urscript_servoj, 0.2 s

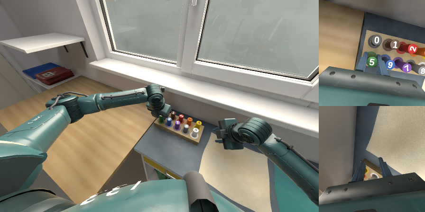R joints 33 41 -44 119 36 -84 125, 470 -159 848, 48 15 -86, -82 -28 -50, 38. L joints 67 35 -78 98 57 -78 48, 524 119 842, 32 -8 -94, -26 -97 0, 25. Torso joints 366. Base. Head 15 42. Camera 110 22 1301, 72 19 -67, 26 -97 0
servoj([0.5722, 0.7072, -0.7741, 2.0854, 0.6328, -1.4707, 2.1799]) # right
rq_move(166) # right
servoj([1.1644, 0.6074, -1.3637, 1.7111, 0.9907, -1.3541, 0.8294]) # left
rq_move(198) # left
set_torso([0.366])
set_base([0.000, 0.000, 0.0000])
set_head([0.2619, 0.7315])

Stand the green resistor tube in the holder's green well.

servoj([1.1571, 0.6067, -1.3662, 1.7073, 0.9836, -1.3460, 0.8287]) # left
rq_move(209) # left
